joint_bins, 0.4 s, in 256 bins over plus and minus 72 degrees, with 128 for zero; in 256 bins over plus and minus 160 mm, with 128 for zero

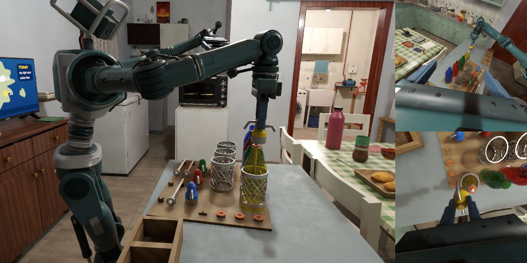R joints 93 69 -73 65 -98 109 -161, 456 -559 276, -1 0 -100, 42 91 0, 27. L joints 104 13 -70 38 -39 80 -58, 596 -9 500, -3 -93 -37, -100 4 0, 110. Torso joints 481. Base. Camera 37 -1167 421, 35 91 -23, 93 -36 2

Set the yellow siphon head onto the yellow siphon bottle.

128 127 128 129 128 128 129 37 128 128 128 128 128 128 128 255 128 128 128 128
